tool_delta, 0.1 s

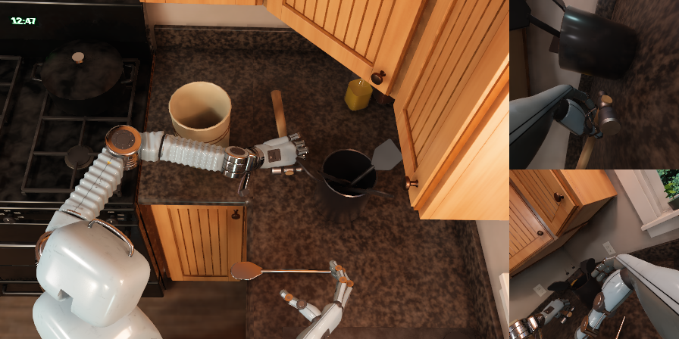R 170 1155 402, -46 27 84, 87 -4 49, 108, tips 16 23 126, 25 155 127, 7 155 127, -11 156 122, -28 156 103. L 146 1342 863, -3 80 60, -99 7 -15, 16, tips 16 -73 127, 25 -106 127, 6 -107 127, -11 -99 123, -28 -103 106. Camera 1413, 3 86 52, 100 -4 0

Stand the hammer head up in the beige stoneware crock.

R500500500 L475506455499504485486t502480492i498515496m499510497r500500500l500500500
